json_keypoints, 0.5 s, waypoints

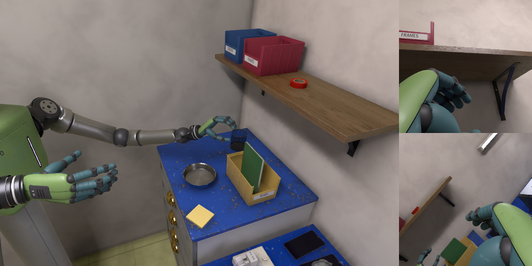R 466 -114 435, 36 93 -11, 93 -36 1, 96, tips 15 -12 123, 21 106 124, 4 106 125, -13 107 122, -28 104 102. L 783 312 274, 92 -34 -18, -28 -25 -93, 40, tips 15 -20 124, 21 -74 125, 4 -74 125, -12 -75 122, -27 -77 110. Camera 773 -518 800, -11 83 -54, 99 14 1
{"right": {"points": [423.2, -225.6, 448.2, 412.4, -93.4, 434.6, 520.6, -135.4, 435.8], "thumb": [14.9, -12.0, 123.1], "index": [21.1, 105.6, 124.2], "middle": [3.9, 106.3, 125.3], "ring": [-12.6, 106.7, 121.6], "little": [-28.2, 104.3, 102.2]}, "left": {"points": [672.6, 353.1, 296.0, 774.8, 304.3, 246.3, 791.4, 319.2, 301.6], "thumb": [14.7, -19.6, 124.3], "index": [20.9, -74.2, 125.4], "middle": [4.1, -74.2, 125.2], "ring": [-12.4, -74.9, 121.7], "little": [-27.4, -76.8, 109.5]}}

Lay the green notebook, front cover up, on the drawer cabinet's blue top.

{"right": {"points": [423.1, -225.8, 448.1, 412.2, -93.7, 434.7, 520.4, -135.5, 435.8]}, "left": {"points": [756.0, 363.9, 334.6, 828.7, 314.9, 247.5, 866.9, 340.5, 285.2], "thumb": [14.5, -19.4, 124.2], "index": [20.9, -74.3, 125.4], "ring": [-12.4, -75.2, 121.7], "little": [-27.4, -76.7, 109.5]}}
